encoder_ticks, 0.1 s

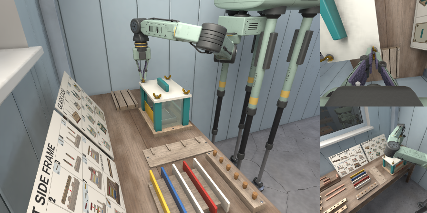R joints -47 107 80 109 -110 -93 -144, 669 -80 936, 0 0 -100, 99 -17 0, 6. Torso joints 621. Base. Camera 921 868 1252, -31 -84 -45, -94 35 -1
1509,3270,2963,3294,799,991,408,6,621,0,0,2048

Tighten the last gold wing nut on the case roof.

1510,3246,2944,3302,820,966,667,0,620,0,0,2048
